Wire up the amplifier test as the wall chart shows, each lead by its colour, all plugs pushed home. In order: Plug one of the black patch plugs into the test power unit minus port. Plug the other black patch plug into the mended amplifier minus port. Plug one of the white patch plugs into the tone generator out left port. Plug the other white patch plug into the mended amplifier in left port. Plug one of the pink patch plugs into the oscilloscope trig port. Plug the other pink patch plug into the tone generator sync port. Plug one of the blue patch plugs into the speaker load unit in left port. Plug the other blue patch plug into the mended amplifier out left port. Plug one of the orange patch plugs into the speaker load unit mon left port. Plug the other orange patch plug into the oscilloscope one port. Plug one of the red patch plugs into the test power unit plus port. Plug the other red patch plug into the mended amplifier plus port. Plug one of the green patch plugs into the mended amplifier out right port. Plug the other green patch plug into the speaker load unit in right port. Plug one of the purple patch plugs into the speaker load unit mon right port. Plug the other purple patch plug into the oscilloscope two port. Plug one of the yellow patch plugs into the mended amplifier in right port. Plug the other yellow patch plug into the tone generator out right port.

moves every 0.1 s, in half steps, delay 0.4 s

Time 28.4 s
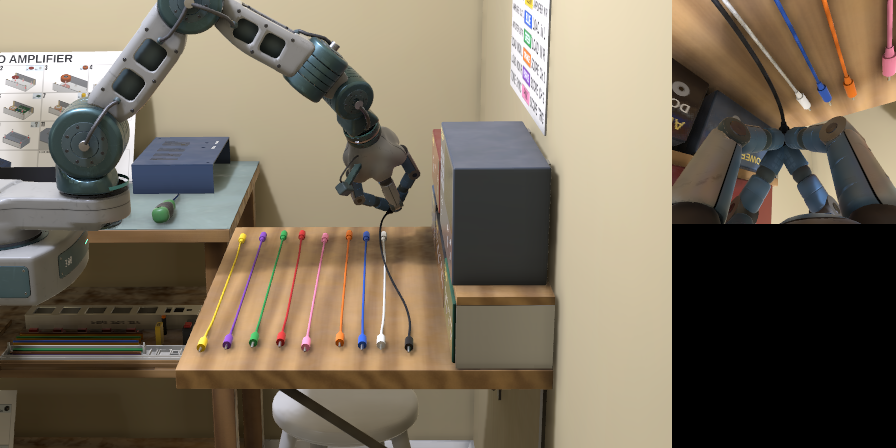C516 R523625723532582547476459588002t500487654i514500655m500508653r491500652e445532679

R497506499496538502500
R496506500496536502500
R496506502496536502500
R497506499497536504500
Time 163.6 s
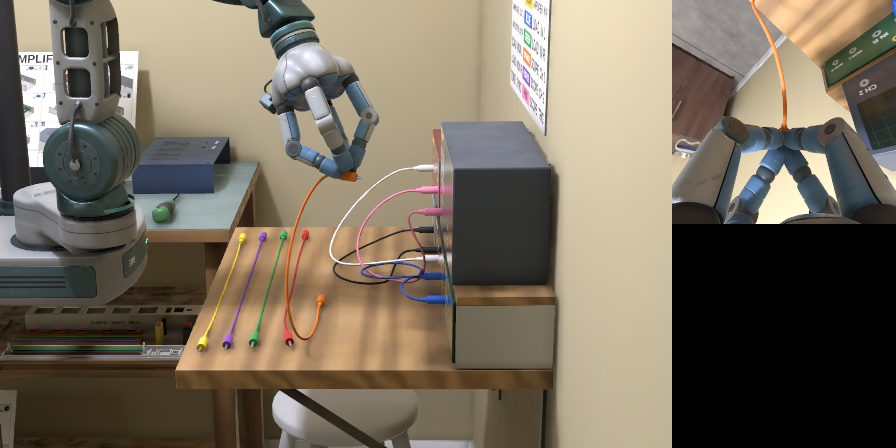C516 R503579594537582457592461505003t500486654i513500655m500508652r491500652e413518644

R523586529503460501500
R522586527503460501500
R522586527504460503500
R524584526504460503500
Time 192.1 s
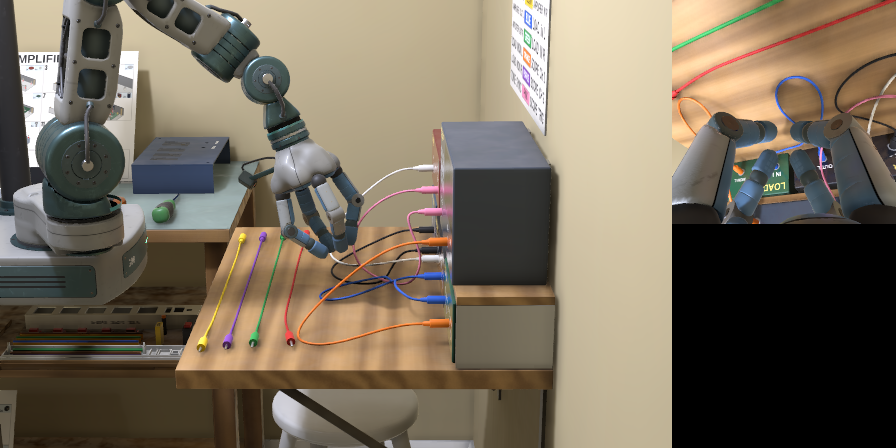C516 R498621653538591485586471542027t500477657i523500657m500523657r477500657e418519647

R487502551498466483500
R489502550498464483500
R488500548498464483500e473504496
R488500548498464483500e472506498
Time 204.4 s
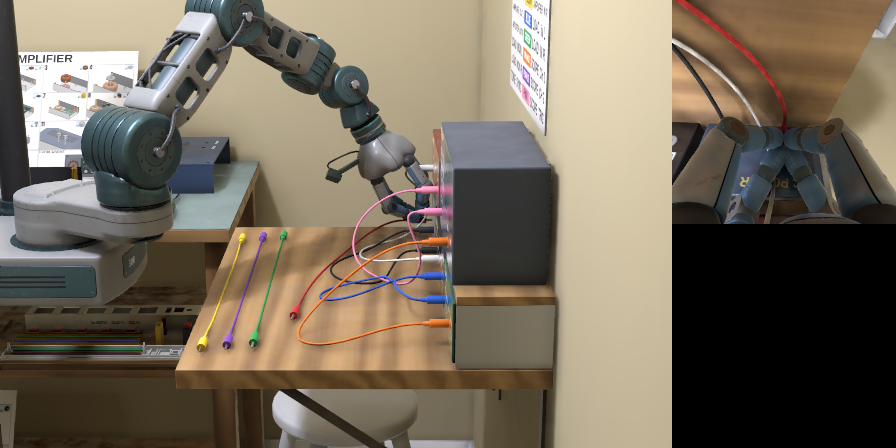C516 R535633736550587502558465574005t500486655i513500655m500509653r492500653e457540694

R521498494499500458500
R524498495500502460500e485534523
R524496495500502469500
R524496495502502481500
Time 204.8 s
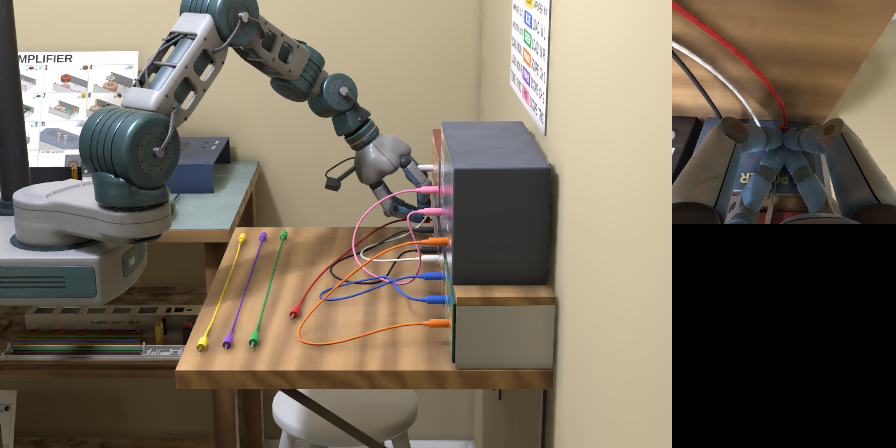C516 R536633736561579502552457574005t500485655i513500655m500509653r492500653e454541695

hold
R522496496501502493500
hold
hold
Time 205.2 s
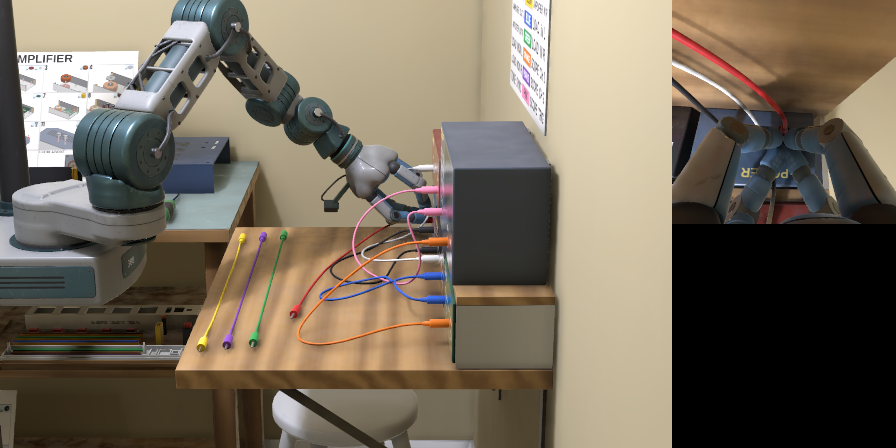C516 R537633735578562502541447575005t500485655i513500655m500509653r492500653e450546699

R514498497t500522486m500472478
R506500499t500516491i476500484m500480486r519500487
R504500500t500502498i495500496m500499498r500500498
R502500499t500492502i509500502m500513504r486500504
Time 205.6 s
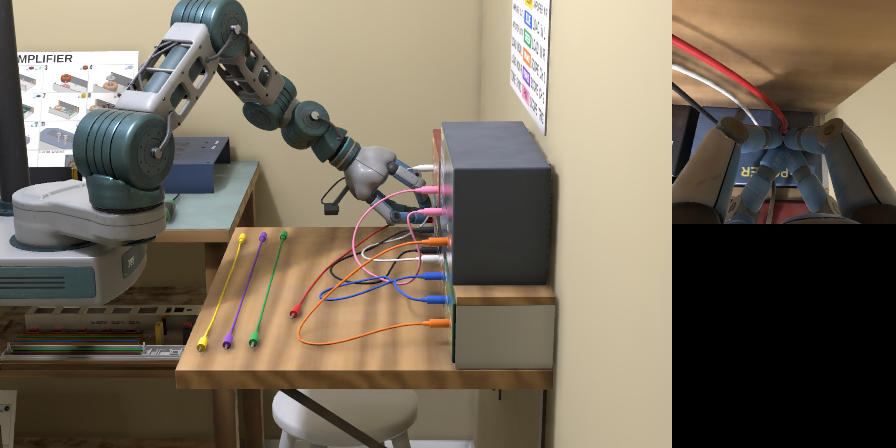C516 R537633736579561501540446574005t500485655i513500655m500509653r492500653e450546700

R499500498t500491502i512500502m500514504r485500504
R495500498t500490503i513500503
R489488501t500493502i511500502m500511503r488500504
R482474500t500498501i503500501m500509503r489500504
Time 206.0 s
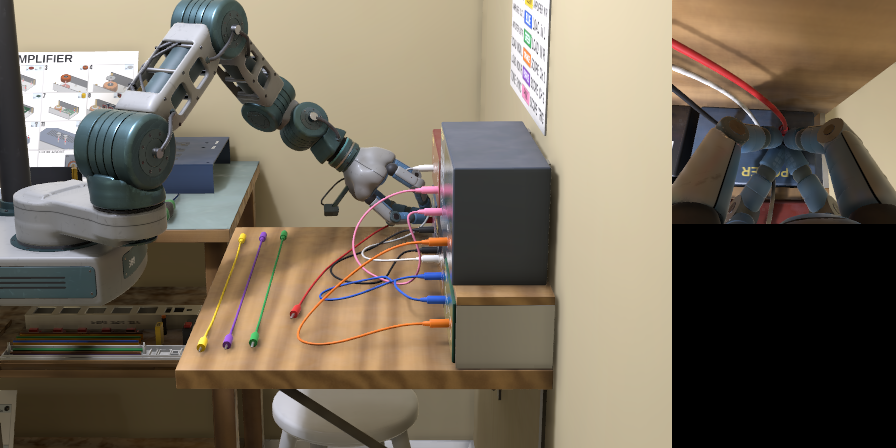C516 R537633735580560501540446574006t500485655i513500655m500510654r491500653e450546700

R465458497t500501500i499500500r491500503
R452446488501504502500m500501501r498500501
R445436474503514510500m500498500r502500500
R441432458504526516500r503500499
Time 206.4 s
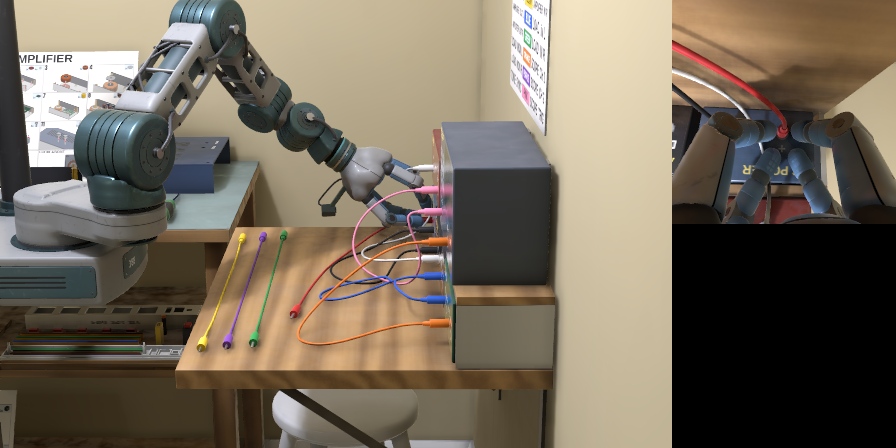C516 R536632736581559501539445574027t500475658i525500657m500521657r480500656e448546701

R441432449505532520500m500498499
R441434444506534521500
R442436442504534522500
R445440438504534522500
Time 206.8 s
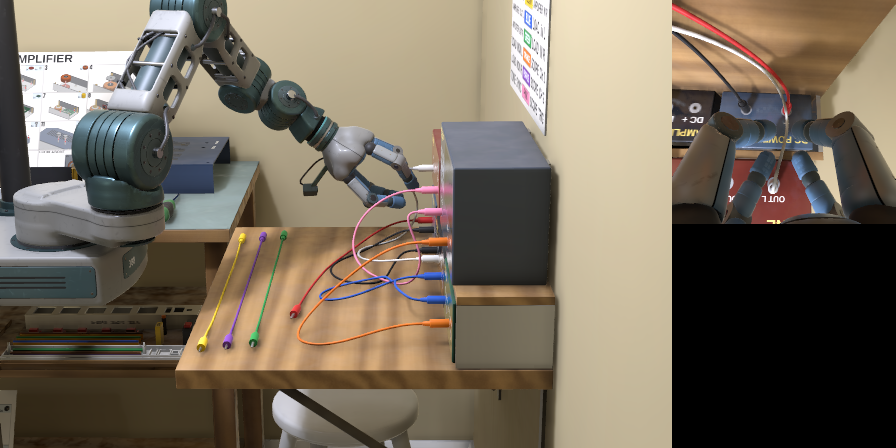C516 R526622733579561499543445572031t500476658i524500657m500526658r474500658e441538695

R450450436504534521500
R459460431504534518500
R470472435504538512500
R476482438500540504500
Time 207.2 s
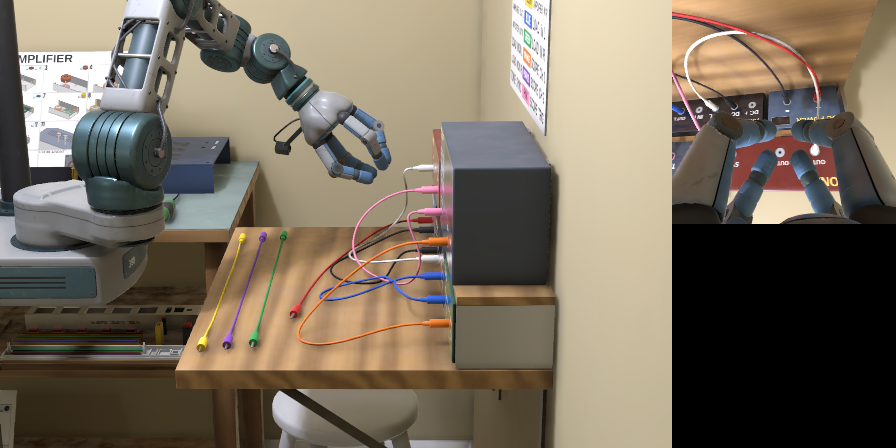C516 R514608722568572485565450557029t500476658i524500657m500524657r476500658e434528685

R480490438498540501500
R485494434498540501500
R488496430498542501500
R490500431498540501500
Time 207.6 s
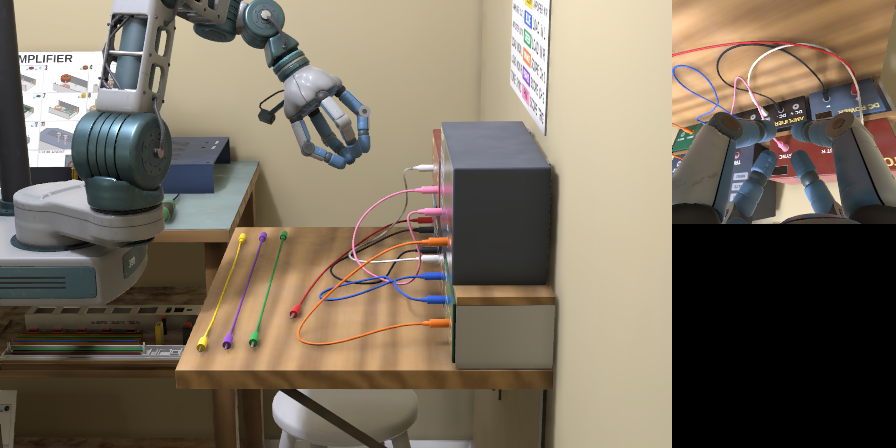C516 R504599708554580473582457537029t500476658i524500657m500524657r476500658e431524677

R490502431498540501500
R489502429500540500500
R490504431500540500500e511510495
R488506432498538501500
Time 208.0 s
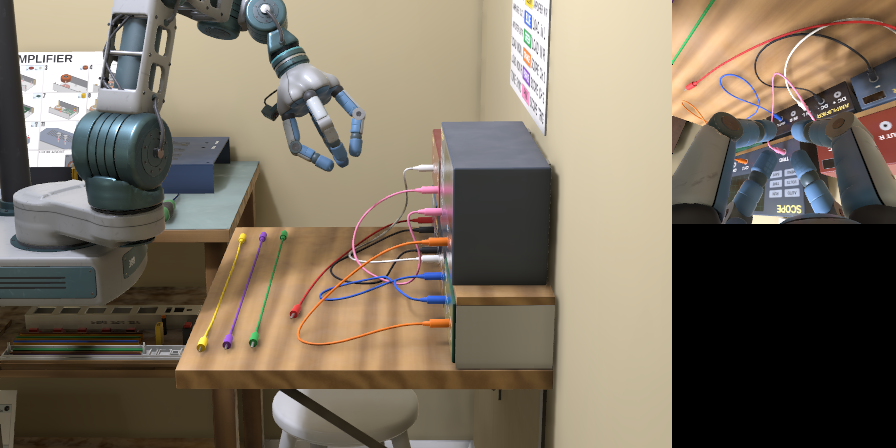C516 R500597694544580459590457512029t500476658i524500657m500524657r476500657e432524677

R488512435498538501500
R487518437500540500500
R483530430500540500500
R478542424500538500500
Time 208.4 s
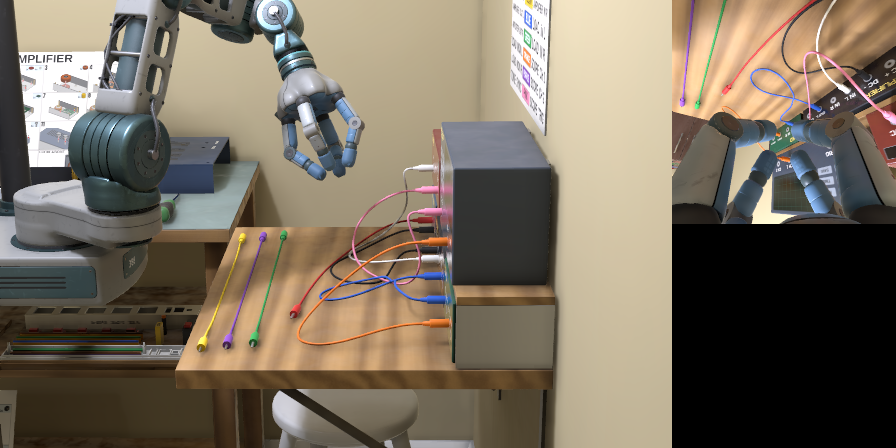C516 R497598679530580448589457486029t500476658i524500657m500524657r476500657e434524675

R474556421500538500500
R472564427500538500500
R471568432500536500500
R473568437500534500500
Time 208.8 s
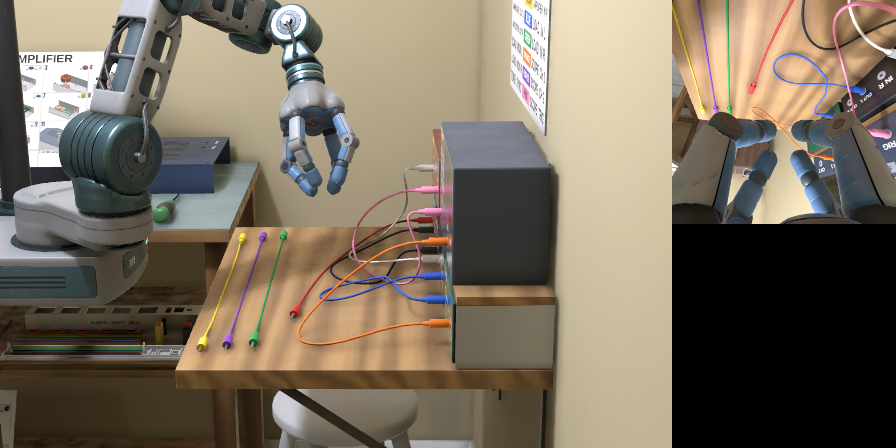C516 R494602665514580442582457461029t500476658i524500657m500524657r476500657e437526673

R479560454502524499500
R488550472503514501500
R494530487503506501500
R497512495
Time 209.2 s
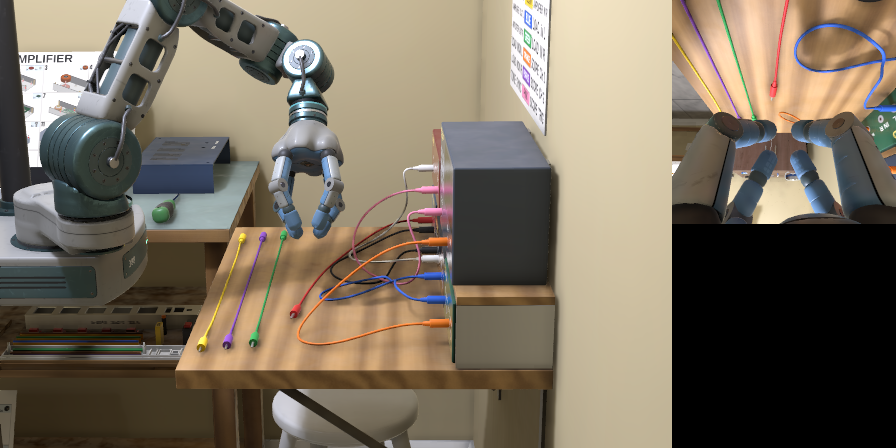C516 R487615649497579439568457441029t500476658i524500657m500524657r476500657e439530668

R500502500
R500500500
hold
hold
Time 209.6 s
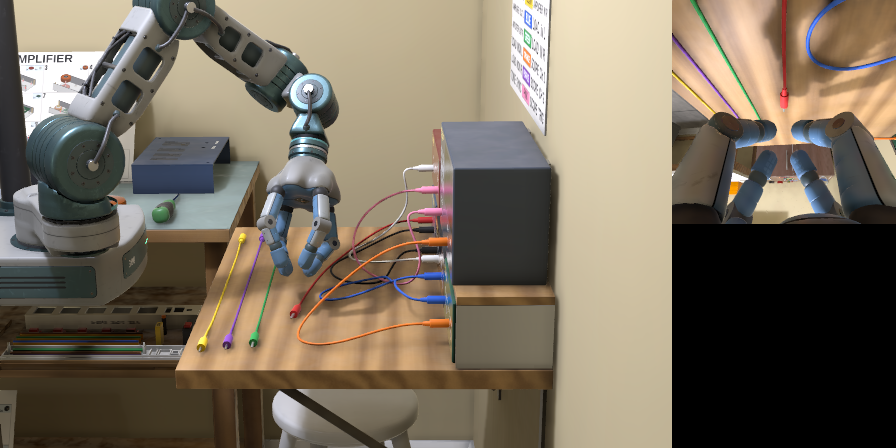C516 R484626642489580441560457432029t500476658i524500657m500524657r476500657e441534665

hold
R500522491500502500500
R499544485500504500500
R499550485
R499542494
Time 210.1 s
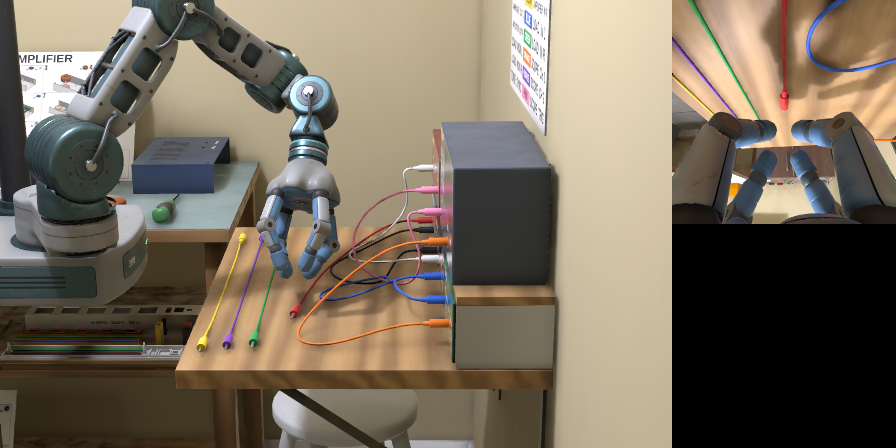C516 R484626642489580441560458432029t500476658i524500657m500524657r476500657e441534665

R499532498
R499522498
R500516500
R498512501
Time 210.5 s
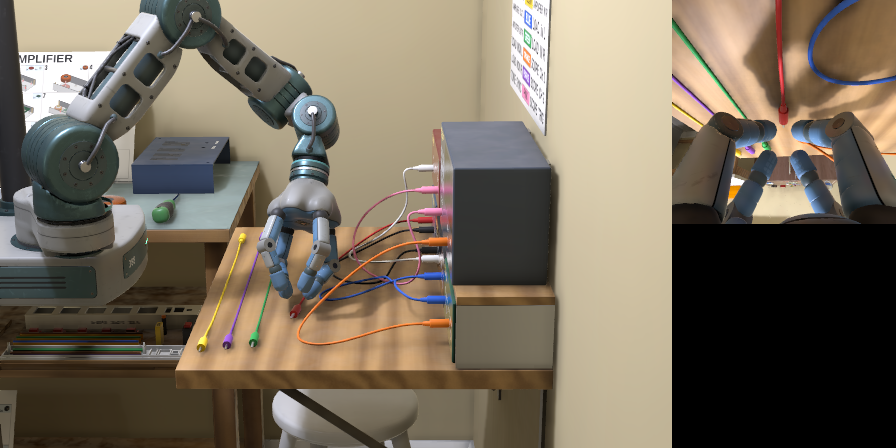C516 R484634639488580441559458431029t500476658i524500657m500524657r476500657e443537665

R501510502
R502512499500500500500
Rt500503501i497500501m500495500r505500500
hold
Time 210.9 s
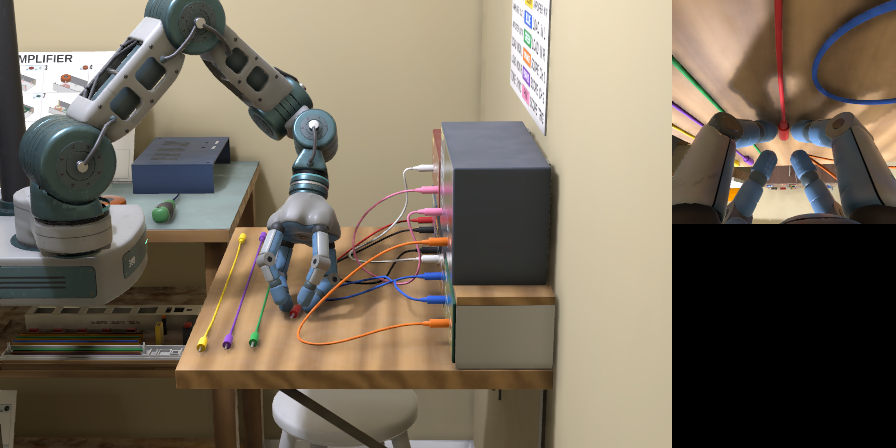C516 R484639639488580441558458431027t500477657i523500657m500524657r476500657e445539665

Rm500495500r505500500
Rt500495501i498500501m500496500r505500500
Rt500508496i488500494m500486493r514500493
Rt500517491i475500485m500474484r527500484
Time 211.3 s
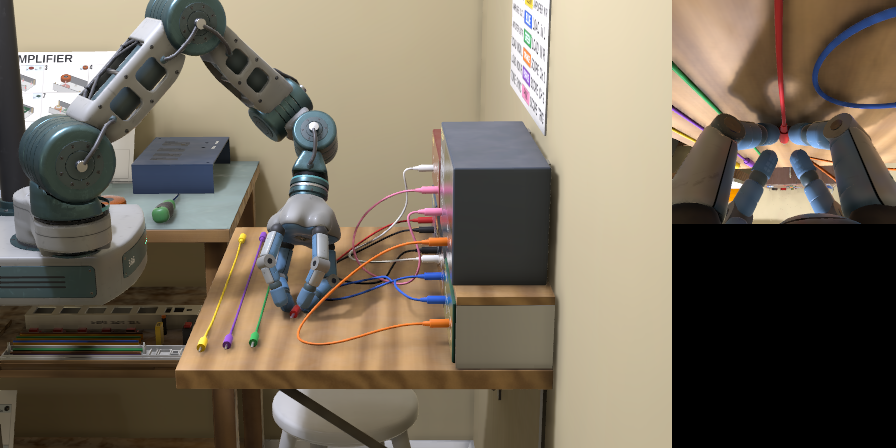C516 R484639640488580441558458431021t500481656i519500656m500522657r478500658e445539666

Rt500521488i470500479m500470478r530500478
R499504498t500519489i472500481m500478484r522500484
Rt500521487i468500478m500474481r525500481
Rt500522487i468500477m500474480r526500480
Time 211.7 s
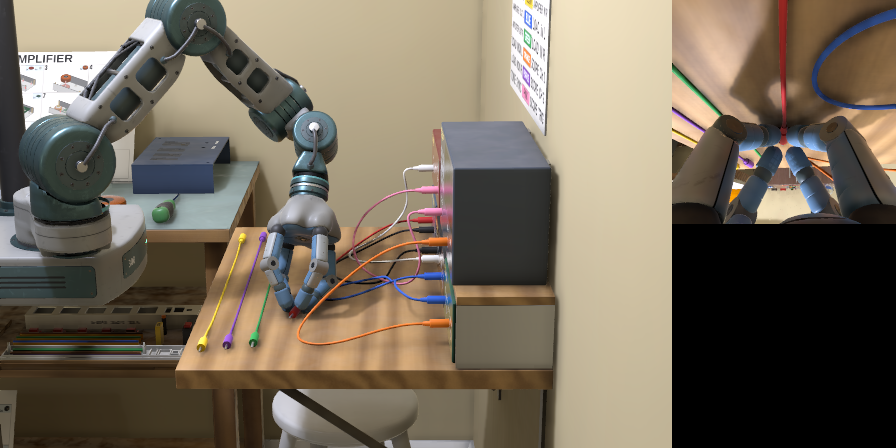C516 R484640640488580441558458431010t500483656i516500656m500512655r487500655e445540666

hold
Rm500474480
Ri469500477
hold
R499500498
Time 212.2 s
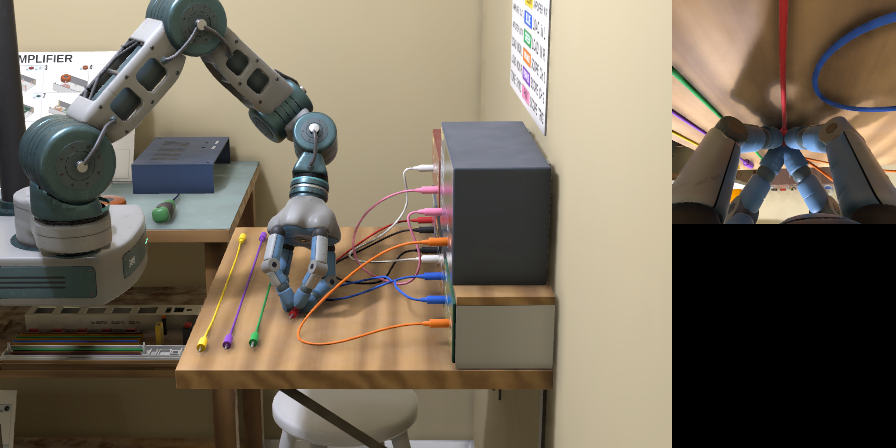C516 R484640640488580441558458431004t500486655i514500655m500509652r491500652e445540666

R499490498
R499480498
R500472500t500516491i475500483m500480486r520500486
R500468500t500511495i483500490m500487492r513500492
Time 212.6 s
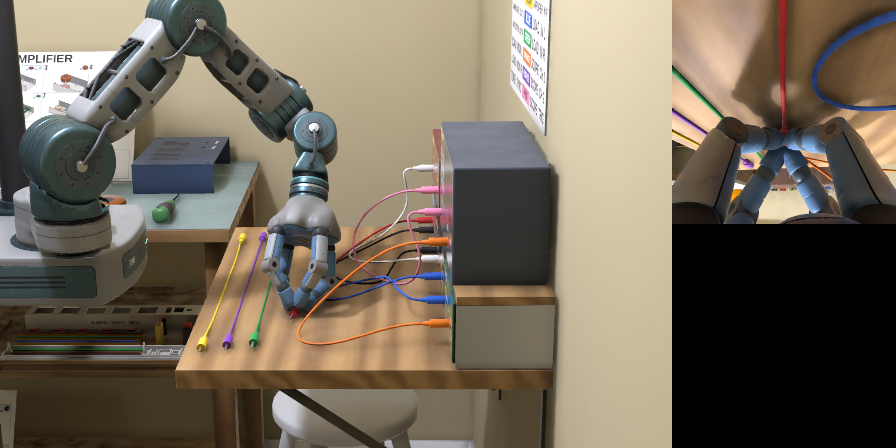C516 R484640640488580441558458431003t500487654i513500654m500508652r491500652e445540666

R502464499t500507497i488500494m500492496r508500496
R500468500
R500478500i487500493
R500490500
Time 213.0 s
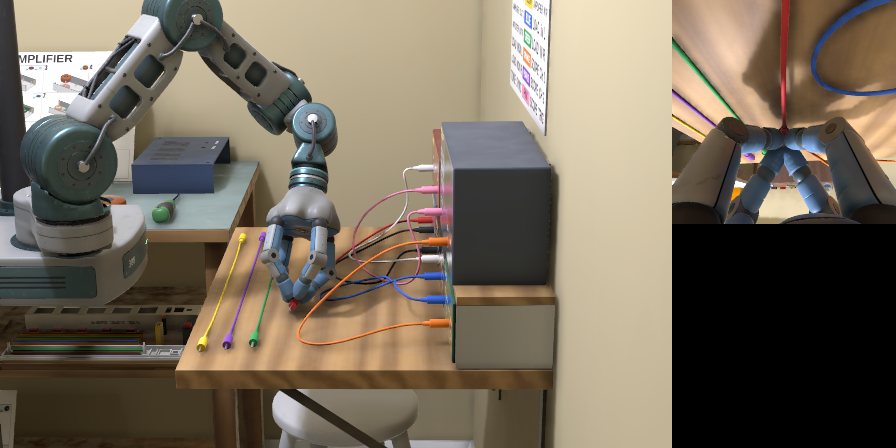C516 R484635639488580441558458431003t500487655i513500654m500509652r491500653e444538665

hold
hold
R500500500
hold
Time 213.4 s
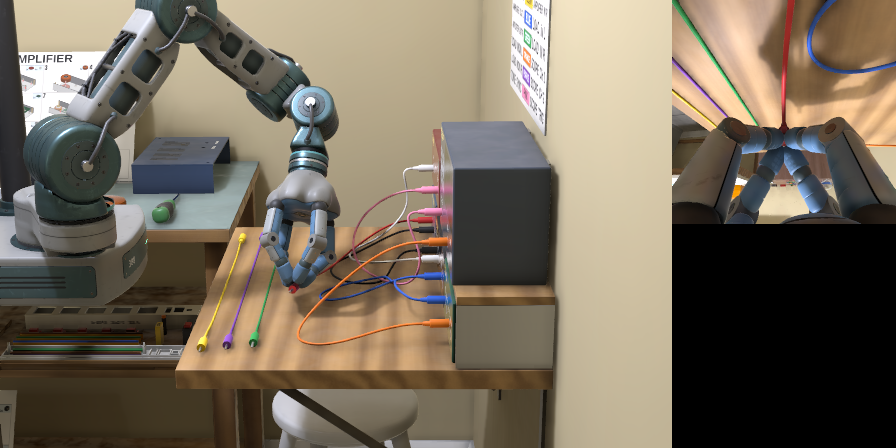C516 R484630639488580441558458431004t500486655i514500655m500510653r490500653e442535664

hold
R501472502
R502442504
R504420509501494502500
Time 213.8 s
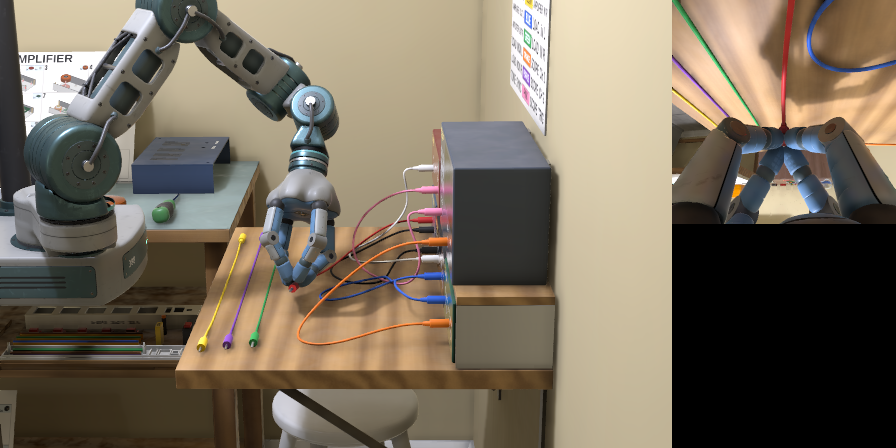C516 R484629639488580441558458431004t500486655i514500655m500510653r490500653e442535664

R509416518500486504500t500510494i483500490m500487492r513500492
R515430530498478505500t500513493i480500487m500483489r516500489
R521450541497470508500t500515491i476500484m500480486r520500486
R525472546496466509500t500517489i473500481m500477483r523500483
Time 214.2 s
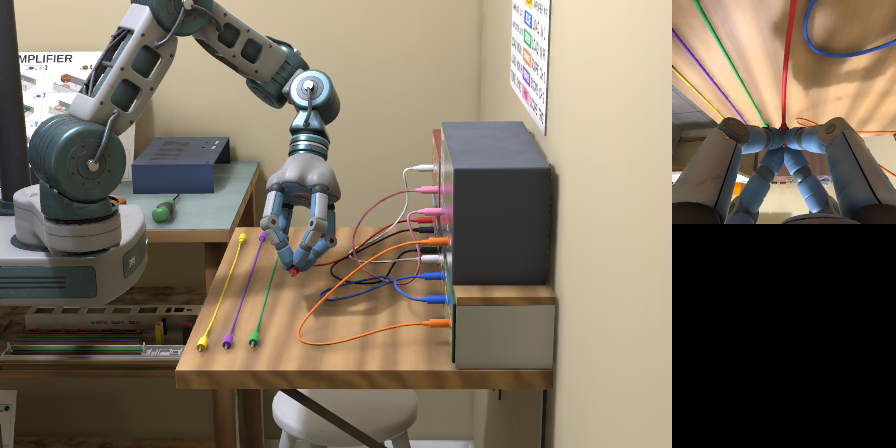C516 R484621640489580441559458431004t500486655i514500655m500510653r490500653e441532664

R526490547494464510500t500520487i470500477m500474480r526500480
R525498550494462510500t500519488i471500479m500476482r524500482
R525500550494462510500t500513492i478500486m500483489r517500489
R527500549496462509500t500512493i480500487m500485490r515500490
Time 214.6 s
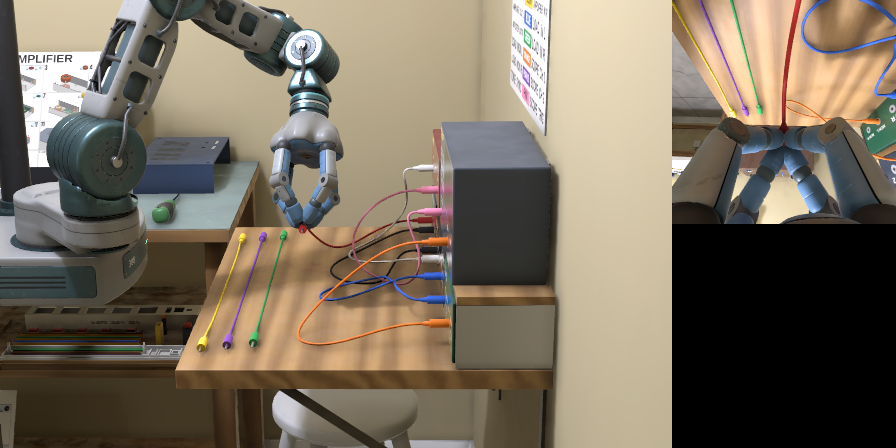C516 R488608647496580440572461443003t500487655i514500655m500509653r491500653e438527665

R527500549496462511500t500507496i487500493m500492495r508500495
R525500550496462509500
R525500550496464509500t500508496i485500492m500490494r510500494
R527500549496464509500t500507496i487500493m500491495r509500495
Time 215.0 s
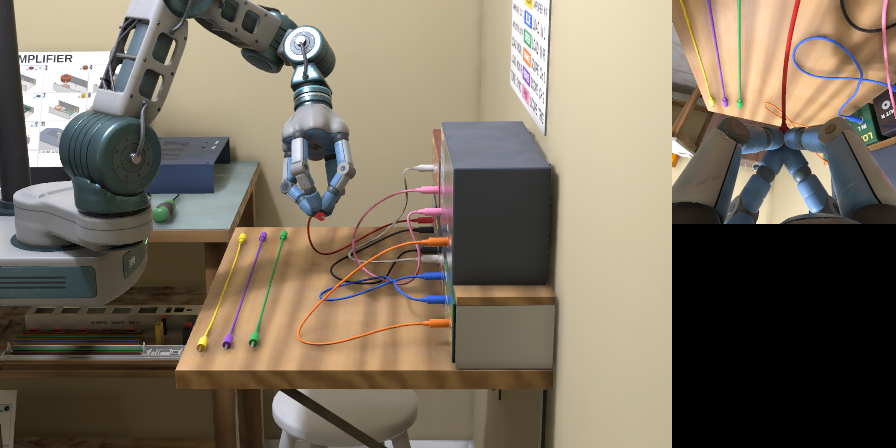C516 R494607657507577437587465466003t500487655i514500655m500509653r491500653e440527672

R527500549496462511500
R527500549496462511500
R527500549496462509500t500510495i484500490m500487492r513500492
R527500549496462509500t500513493i480500487m500484489r516500489
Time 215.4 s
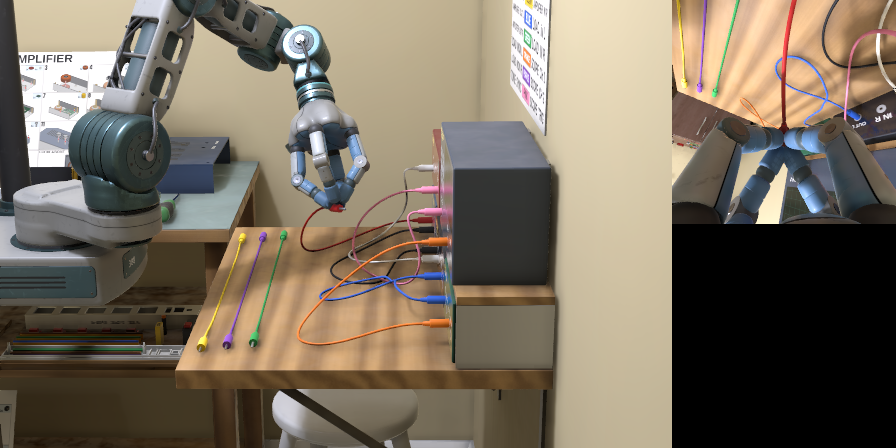C516 R500607667518577438595471492004t500486655i514500655m500510653r490500653e441527677

R525500550497462508500t500512493i481500488m500485490r515500490
R527500549497462508500t500509496i486500492m500489494r510500494
R527500549496464509500t500508496i487500492m500491495r509500495
R527500549496464509500i486500491m500490494r510500494
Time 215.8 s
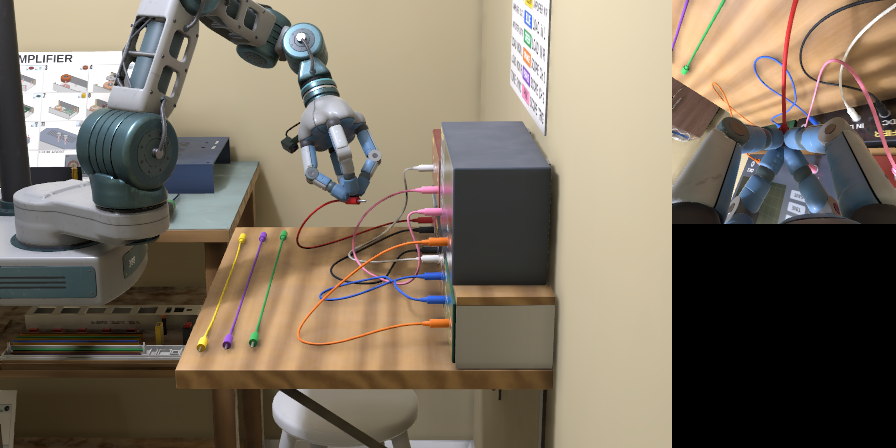C516 R506608678529576443596478520004t500486655i514500655m500510653r490500653e442527682

R525502546496462511500i487500493m500491495r509500495
R522508540496462511500t500507496
R521516538497464508500t500510494i484500490m500487492r513500492
R522538540496468506500t500509495i485500491m500489493r511500493e510518511
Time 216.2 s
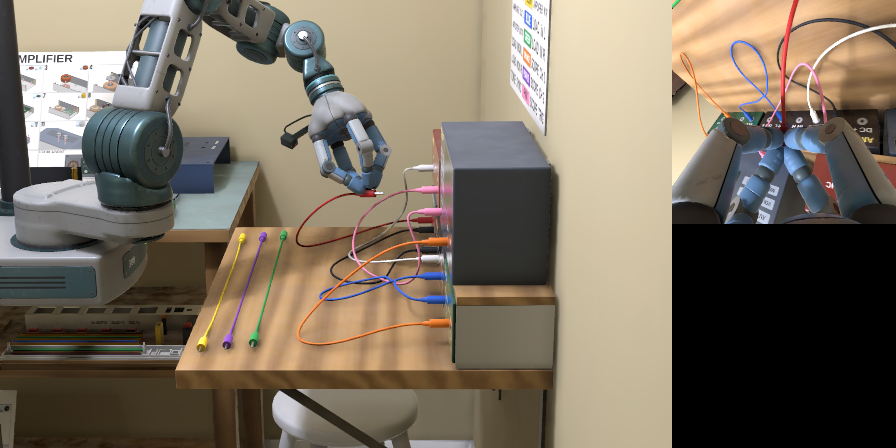C516 R511608687538577449589485543004t500486655i514500655m500510653r490500653e443527685

R521562537497476504500t500510494i483500490m500487492r513500492
R519580529499482503500t500512493i480500488m500484490r516500490
R516586519498488501500t500515491i476500484m500480487r520500487
R518572509498492501500t500517489i473500481m500477483r523500483
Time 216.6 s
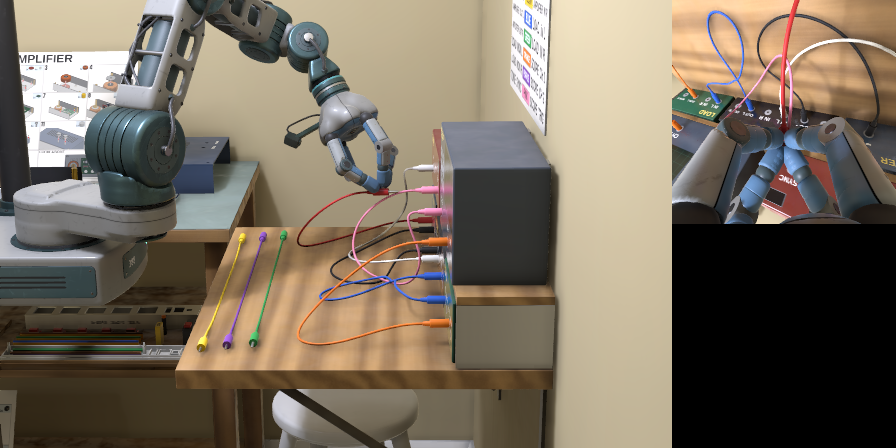C516 R517610698545579459573493567004t500486655i514500655m500510653r490500653e443527686

R525550505500494500500t500520487i469500477m500474480r526500480
R534532501t500521486i468500476m500472479r527500479
R536522500
R524512499t500519488i470500479m500475482r525500482
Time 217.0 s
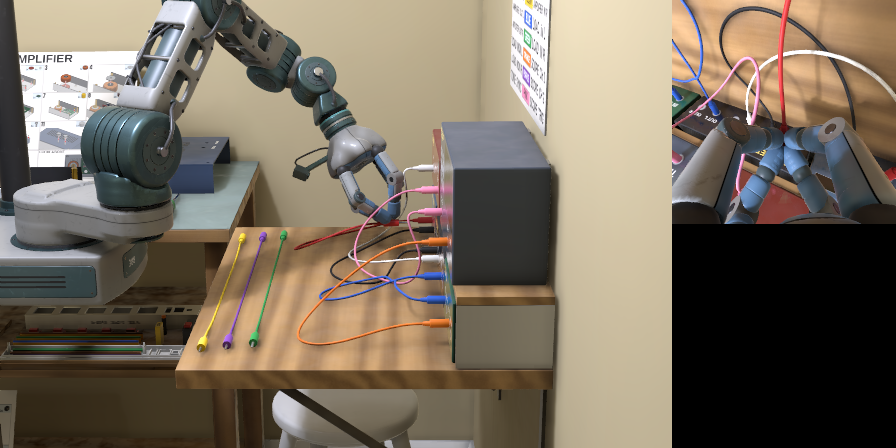C516 R521627703548579462565497576003t500487655i514500655m500509653r491500653e448534692

R509506500t500514492i478500485m500483488r518500488
Rt500509496i485500492m500490495r510500495
Rt500508496i487500493m500491495r509500495
hold
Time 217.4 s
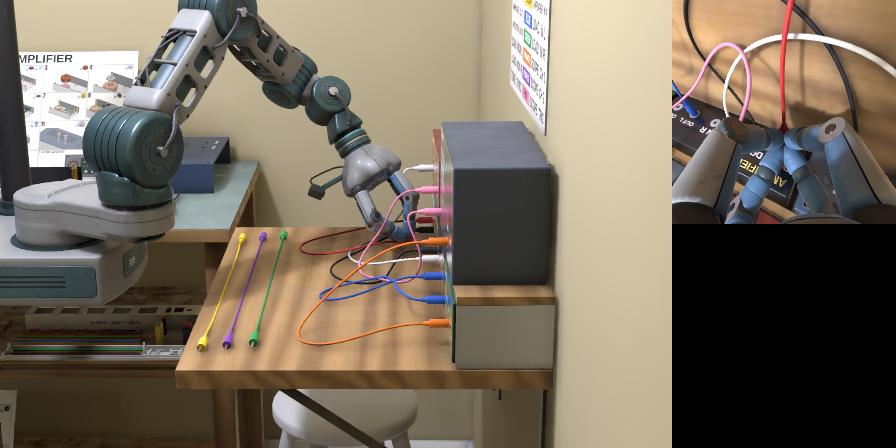C516 R528633703549579463564497577003t500487655i513500655m500508653r491500653e454539696

Ri486500492
hold
R504498500
R511498499500502500500
R515500499
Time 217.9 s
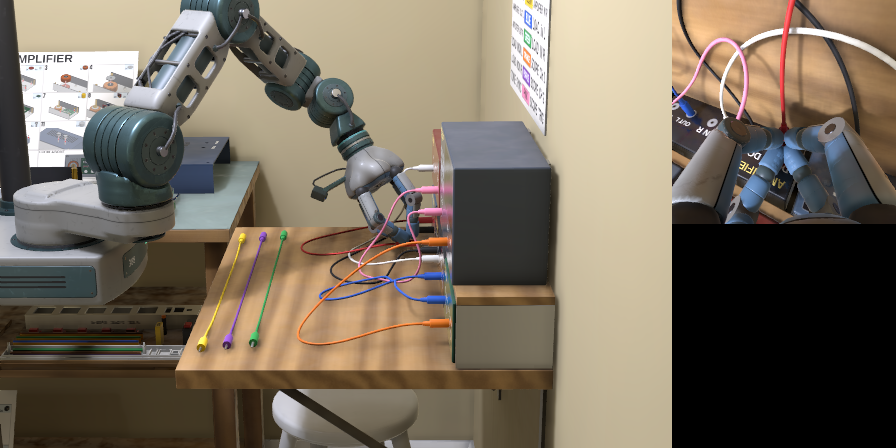C516 R529634703549579463564496577004t500486655i514500655m500510654r490500654e454539696

R515502499
R511500499
R509500500
R509500500
R509500500
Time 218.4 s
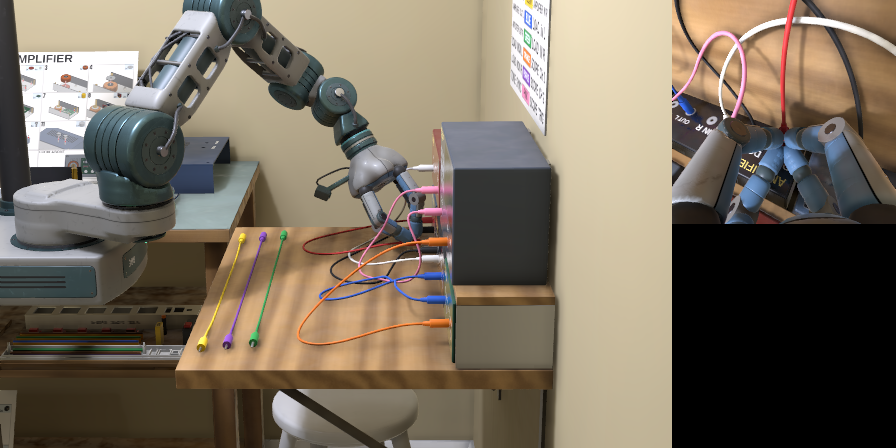C516 R531634703549579463564497577004t500486655i514500655m500510654r490500654e456540696

R508498498
R508498498
hold
R504500500t500511494i482500489m500486491r514500491
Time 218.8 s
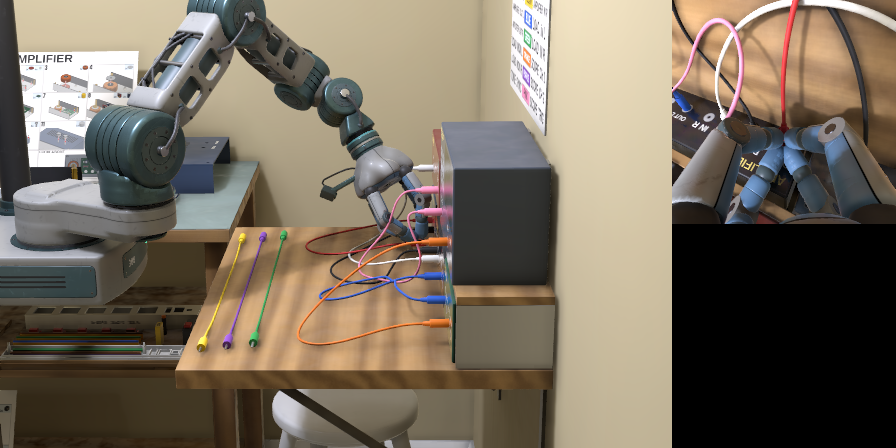C516 R533634703549579463564497576004t500486655i514500655m500510654r490500654e457541697

Rt500514493i478500487m500482489r518500489
Rt500516491i475500484m500479486r521500486
Rt500518489i472500481m500476483r524500483
Rt500521487i469500477m500473480r527500480
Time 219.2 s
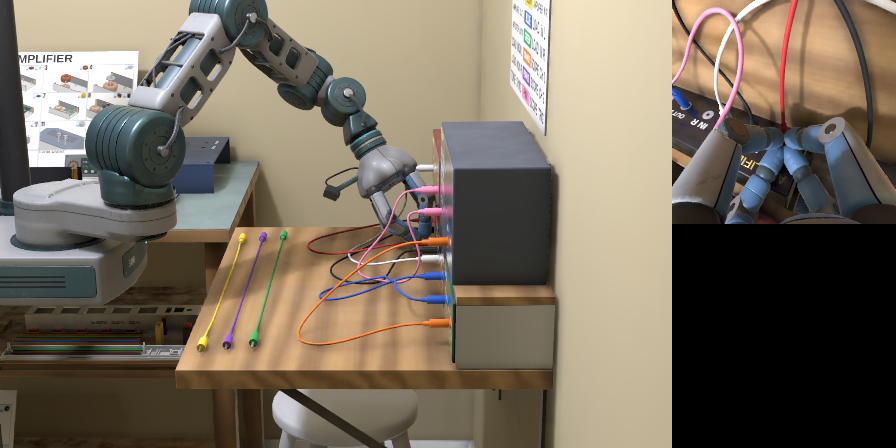C516 R534634703548579463564497577004t500486655i514500655m500510654r490500654e458541697

R504498500501500497500t500522486i467500475m500472478r528500478
R507498501
R511496499501498493500
R515496499500492482500
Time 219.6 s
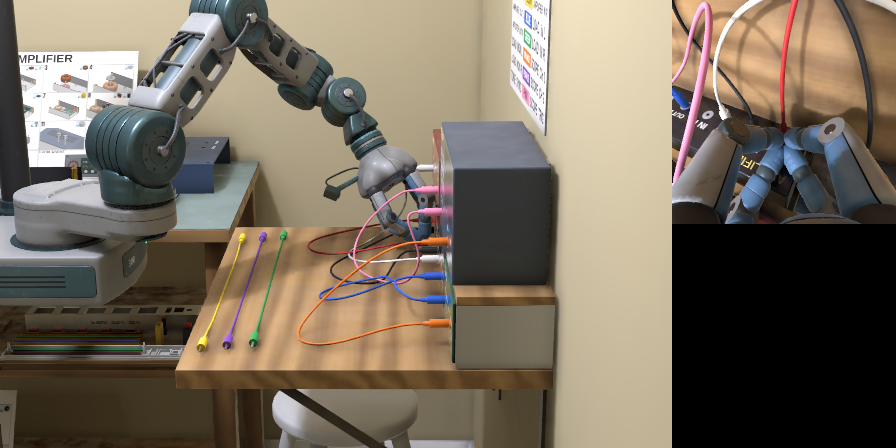C516 R534634703548579463564497576003t500487655i514500655m500509653r491500653e458541697

R511498499499488471500
R513496498500484464500
R517498498499484462500e479516497
R521498496499484462500
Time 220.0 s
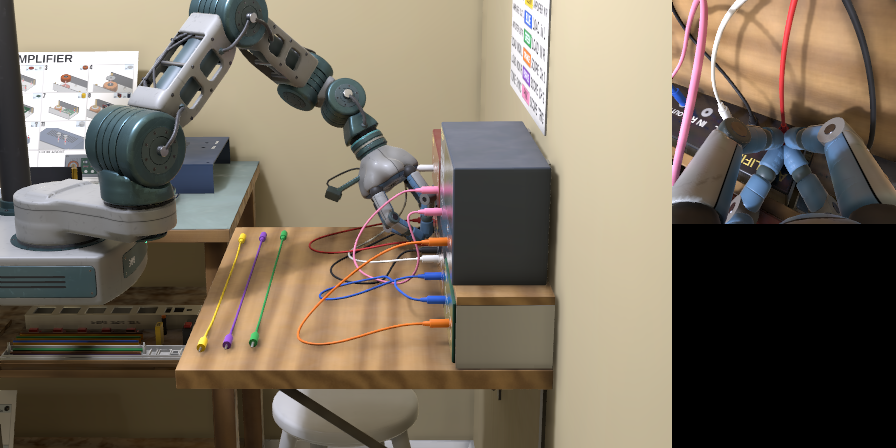C516 R535633703551578463563495577003t500487655i514500655m500508653r491500653e458541696

R523496497500486464500
R523498497502492477500
R519498497501496488500
hold
